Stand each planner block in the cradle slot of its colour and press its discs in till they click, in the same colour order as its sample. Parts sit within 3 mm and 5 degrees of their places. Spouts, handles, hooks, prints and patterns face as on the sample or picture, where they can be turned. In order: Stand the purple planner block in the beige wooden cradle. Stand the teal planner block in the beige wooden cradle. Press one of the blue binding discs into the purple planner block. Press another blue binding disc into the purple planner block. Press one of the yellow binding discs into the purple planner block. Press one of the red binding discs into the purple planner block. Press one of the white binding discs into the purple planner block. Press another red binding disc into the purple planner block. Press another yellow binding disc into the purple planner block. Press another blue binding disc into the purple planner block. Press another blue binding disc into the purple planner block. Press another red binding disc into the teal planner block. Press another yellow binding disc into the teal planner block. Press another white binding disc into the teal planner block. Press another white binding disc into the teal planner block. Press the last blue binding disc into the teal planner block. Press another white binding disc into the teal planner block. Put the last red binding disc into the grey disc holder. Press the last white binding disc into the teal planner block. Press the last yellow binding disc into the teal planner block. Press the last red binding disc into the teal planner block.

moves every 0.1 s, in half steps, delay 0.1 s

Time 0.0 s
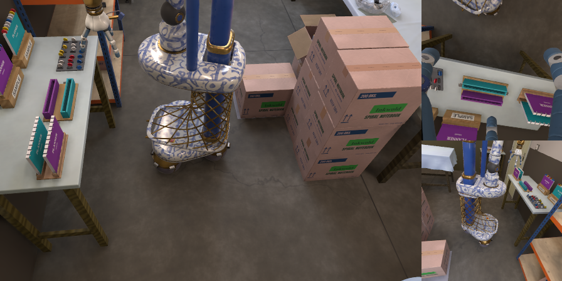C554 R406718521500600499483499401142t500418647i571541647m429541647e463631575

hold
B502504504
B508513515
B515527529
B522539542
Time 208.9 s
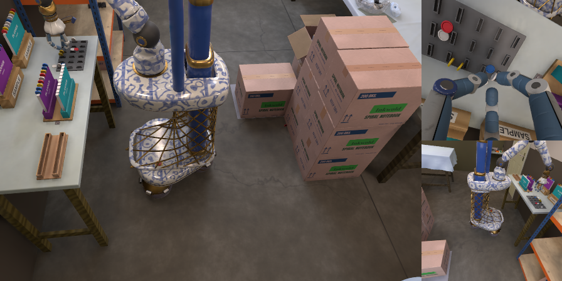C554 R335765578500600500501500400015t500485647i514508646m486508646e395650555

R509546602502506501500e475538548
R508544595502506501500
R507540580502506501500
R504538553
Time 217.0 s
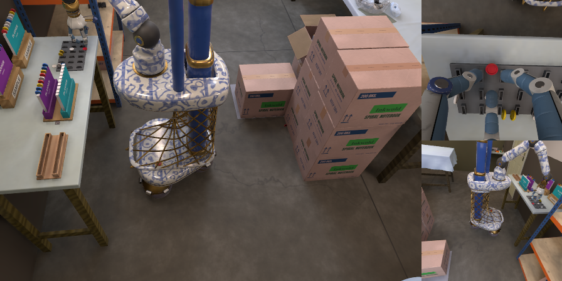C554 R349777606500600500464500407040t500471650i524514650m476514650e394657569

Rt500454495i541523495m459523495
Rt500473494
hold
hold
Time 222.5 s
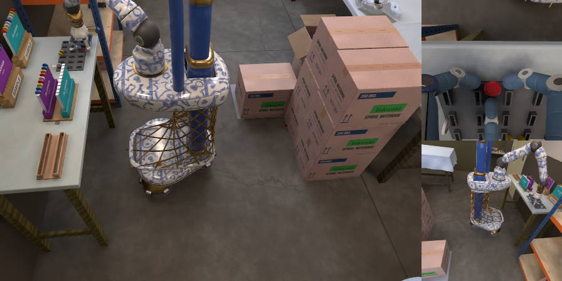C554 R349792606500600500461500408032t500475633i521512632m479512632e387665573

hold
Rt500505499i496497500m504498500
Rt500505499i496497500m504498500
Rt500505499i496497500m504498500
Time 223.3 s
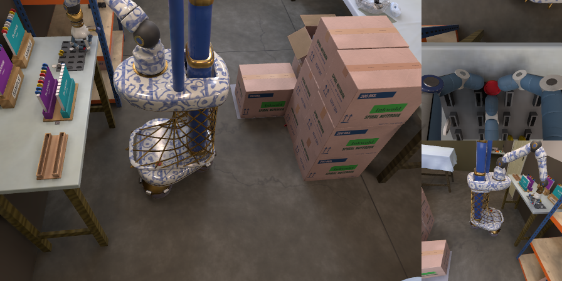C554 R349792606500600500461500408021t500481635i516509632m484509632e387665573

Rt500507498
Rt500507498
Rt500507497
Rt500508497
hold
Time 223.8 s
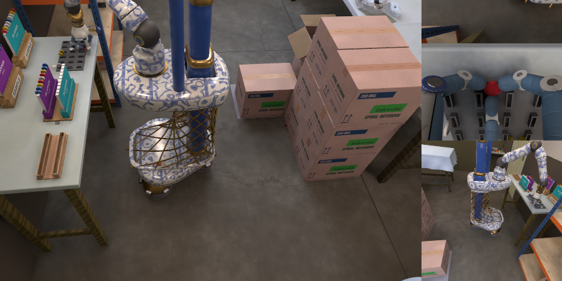C554 R350792606500600500461500408020t500483635i516509632m483510632e387665573

hold
Rt500504497i499499500m501499500
Rt500506495i496498498m504498498
Ri495497497m504497498
hold
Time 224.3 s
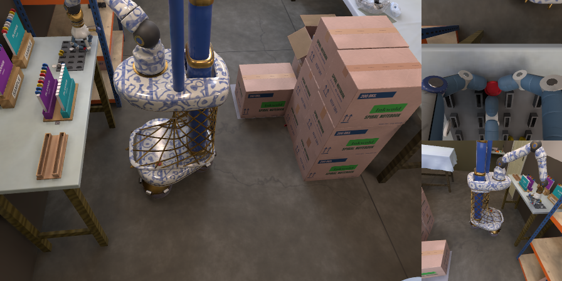C554 R350792606500600500461500408019t500483635i515509632m484509632e387665573

Ri496499498
Rm503499499
hold
R495498497
R495492497
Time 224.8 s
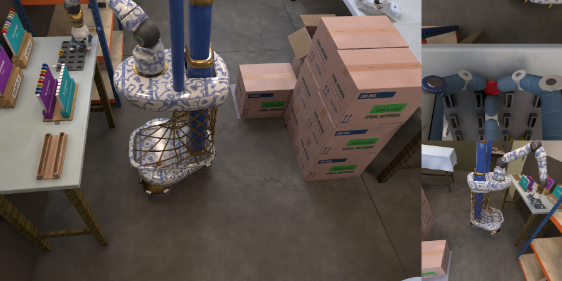C554 R350792606500600500461500408018t500483635i515508632m484509631e387665573

R495486497
R494480499
R496476500
R500470500t500502500i498498499
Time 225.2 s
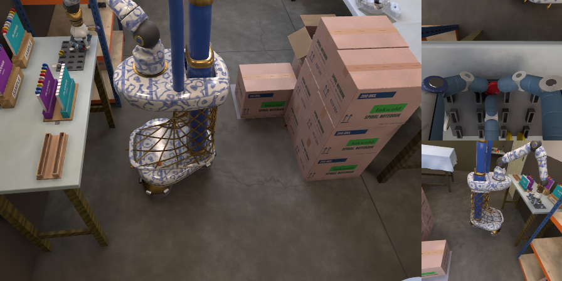C554 R349789606500600500461500408017t500487632i514509632m483510633e388663572

R501462498t500501500m504498497
R500458500
R500462500
R500478500
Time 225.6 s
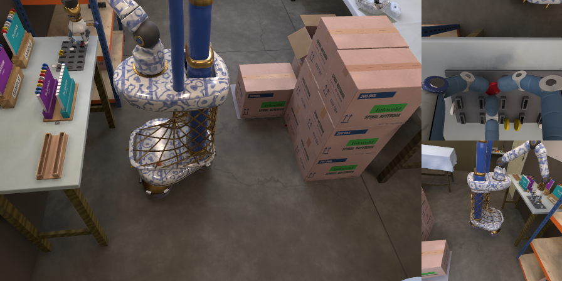C554 R349782606500600500461500408017t500487633i515509632m484510633e391659570

R500492500
hold
hold
R497498485500506500500
R494498471500512500500
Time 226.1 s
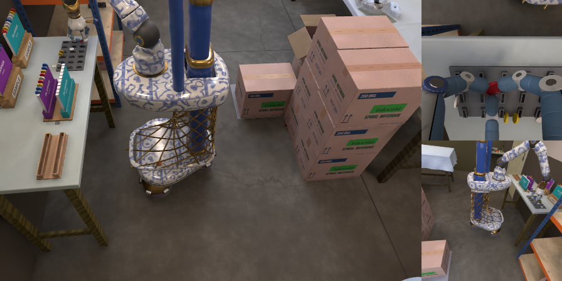C554 R349779606500600500461500408017t500487633i515509632m484510632e392658569

R491498456501516498500i497499498m504498497
R491498451501518498500
R489498447500520500500
R489496447500522500500
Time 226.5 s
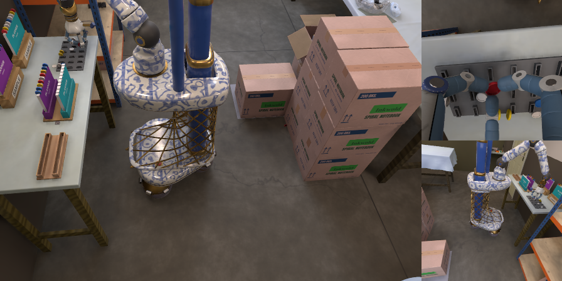C554 R347779598500600500452501412017t500487633i515509632m484510632e391656564

R489496447500522500500
R490498446498520499500i496499497
R490498446498520499500
R489496447500520500500
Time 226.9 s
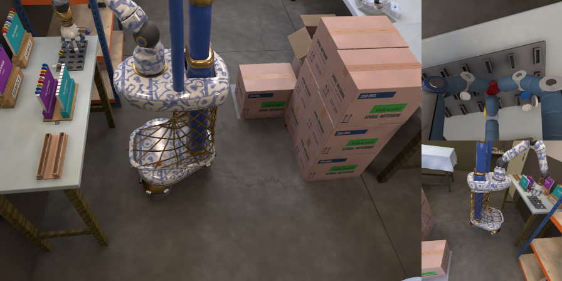C554 R345778587500600500439500421017t500487633i515509632m484510632e390655557

R489496447500522500500
R489498450500522500500
R491500456500520500500
R491500460500518500500e496500467
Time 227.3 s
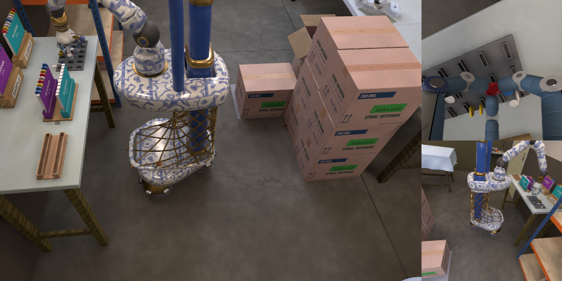C554 R343778576501600500427500431017t500487633i515509632m483510632e389654550

R492502466500514500500e495502472
R493504468499508502500e497502477
R495506469e497502482
R494506467e496504484
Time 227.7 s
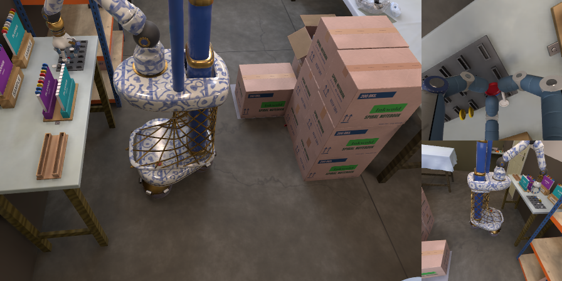C554 R341778568500600500421500439017t500487633i515509632m483510632e388654544

R491506467e496504484
R491508467500500500500e493506484
R491510467
R491512467
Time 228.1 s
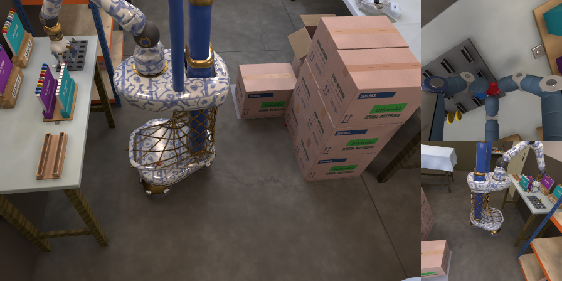C554 R339780561500600500421500439017t500487633i515509632m483510632e387655540

R494510471
R494508474
R496506484
hold
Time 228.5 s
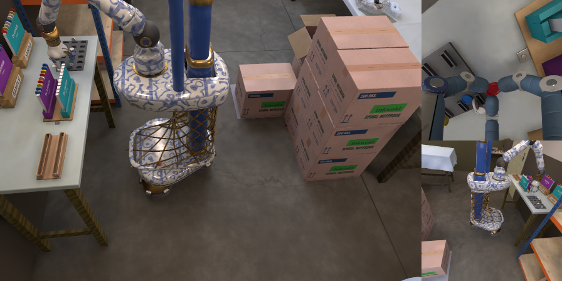C554 R338782555500600500421500439017t500487633i515509632m483510632e386656537

R500500500
hold
hold
R500500500497500498500
R499500502492500498500
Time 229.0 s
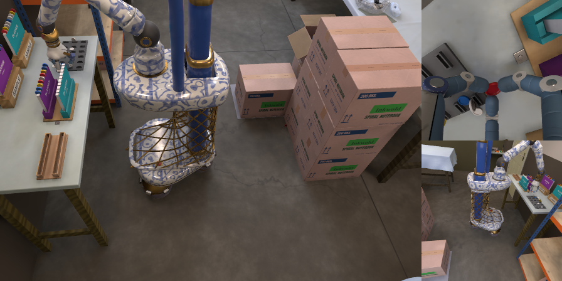C554 R337782554500600500421500439017t500487633i515509632m483510632e386656537

R501500503488500498500
R501500503485500498500
R501498503480500498500
R499498502478500499500
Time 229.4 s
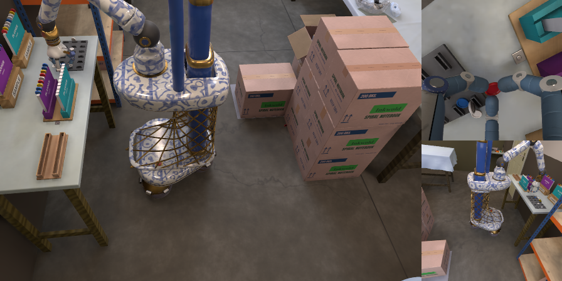C554 R337783554502600492421496439017t500487633i515509632m483510632e385657542

R499500502476500498500
R499500502479500497500
R499500502480500498500
R501500503481500496500
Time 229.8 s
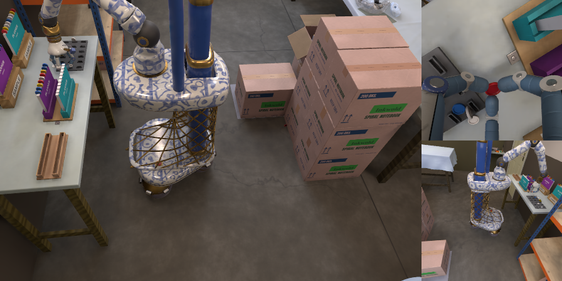C554 R337782554503597477420488440017t500487633i515509632m483510632e385659551

R501500503485502498500
R499500502489502498500
hold
hold
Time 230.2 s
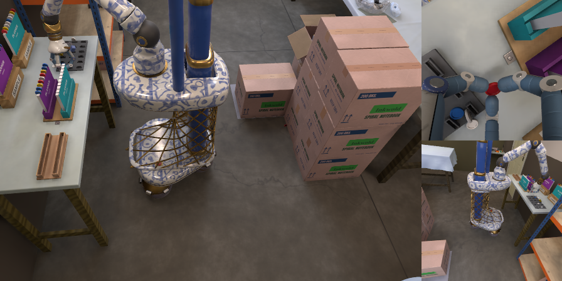C554 R337782554504594467420483443017t500487633i515509632m483510632e384661556

hold
R502500501493500500500
R502500501487500499500
R501498503480500498500
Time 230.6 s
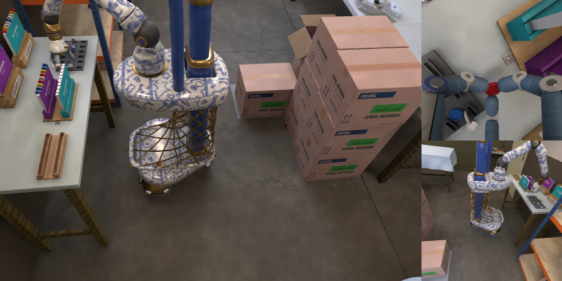C554 R337782554505593465420482443017t500487633i515509632m483510632e384662558

R499498502479500497500
R499500502479500497500
R499500502479500497500
R501498503477500496500
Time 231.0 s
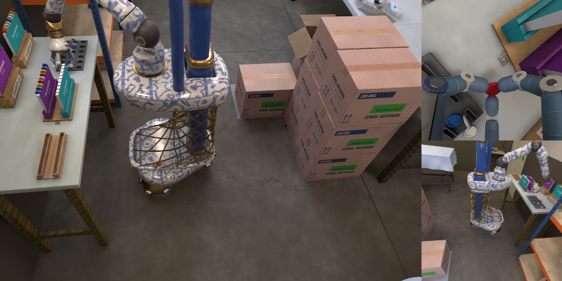C554 R337782554506587452419476446017t500487633i515509632m483510632e383665564

R501498503476500498500
R499500502478500499500
R499500502479500497500
R499500502480500498500
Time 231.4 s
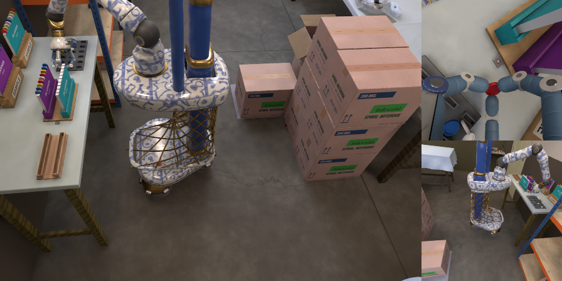C554 R337782554508578438419469450017t500487633i515509632m483510632e382671572

R502500501483500497500
R502500501489500498500
hold
hold
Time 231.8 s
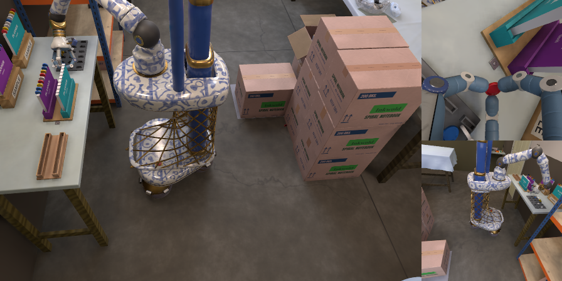C554 R337782554509571430419465454017t500487633i515509632m483510632e381676576

R504492500494500499500
R507486500488500498500
R510480499480500498500
R511478497479500497500
